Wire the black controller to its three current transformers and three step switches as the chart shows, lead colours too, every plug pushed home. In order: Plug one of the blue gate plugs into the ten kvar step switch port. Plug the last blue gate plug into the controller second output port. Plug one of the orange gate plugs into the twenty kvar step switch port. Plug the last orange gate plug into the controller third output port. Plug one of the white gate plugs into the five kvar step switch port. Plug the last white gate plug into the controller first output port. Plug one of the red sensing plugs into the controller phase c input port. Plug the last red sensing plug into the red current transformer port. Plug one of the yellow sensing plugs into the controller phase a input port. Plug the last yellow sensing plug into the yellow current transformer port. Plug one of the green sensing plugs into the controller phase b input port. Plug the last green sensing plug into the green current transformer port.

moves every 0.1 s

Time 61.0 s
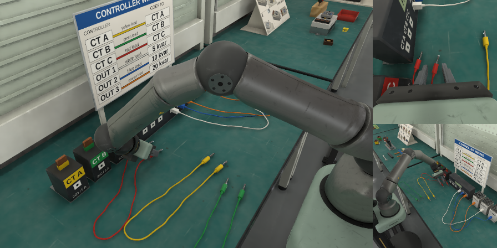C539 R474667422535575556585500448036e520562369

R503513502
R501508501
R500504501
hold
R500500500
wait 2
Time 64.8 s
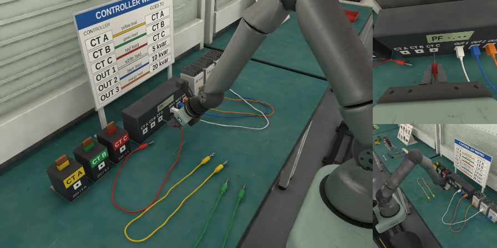C539 R489659451446575537556500583013e562537412

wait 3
R498500501
R496500502
R495501502
R495500503500500501500
R495500503e503503506
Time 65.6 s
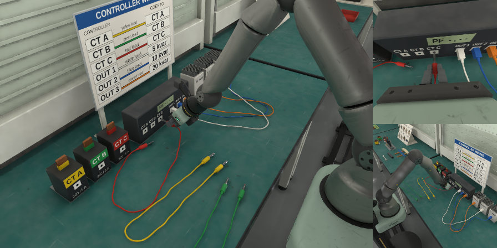C539 R487660452445575537556500583013e561538412

R496500503
R495500503
R495499503
R495499503
R495500503e501503504
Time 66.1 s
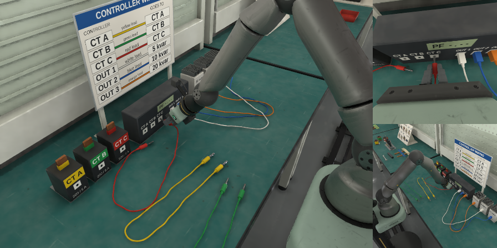C539 R485660453445575537556500583013e561539413

R495500503
R493500504
R492500505
R491500505
R492500505
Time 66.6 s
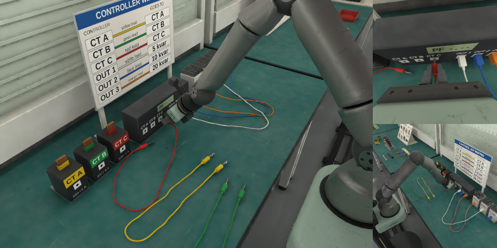C539 R483659455446576537556500583013e560540414

R491500506
R489500507
R488500507
R487500508
hold
